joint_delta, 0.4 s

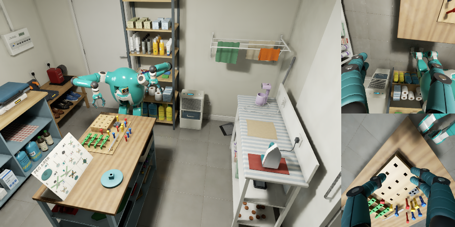R joints 114 60 -70 104 -75 97 116, 469 -121 1009, -1 0 -100, -71 70 1, 52, tips 0 -35 145, 12 34 146, -12 34 147. L joints 69 126 -24 112 -52 102 -66, 321 420 1130, 0 0 -100, 0 -100 0, 126, tips 0 75 145, 12 -74 147, -12 -74 147. Torso joints 422. Base. Camera 2161 885 2201, -80 -13 -58, -15 99 -2

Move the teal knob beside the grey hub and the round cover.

R500500500500500500501500t500500500i500500500m500500500 L501501498500500500499500 B506477517
